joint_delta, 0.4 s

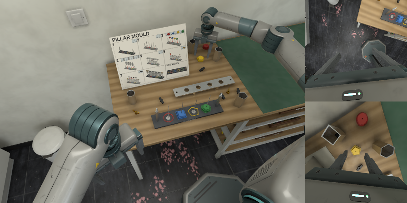R joints 82 38 -82 55 -97 88 -103, 759 -413 51, -1 0 -100, -87 -49 0, 69. L joints 112 68 -76 127 -61 111 -115, 402 358 330, 0 0 -100, 0 -100 0, 128. Torso joints 709. Base. Camera 206 358 897, 46 -31 -83, -61 -79 -5

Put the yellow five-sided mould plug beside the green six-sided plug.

R499495498486494493492500 B500500500
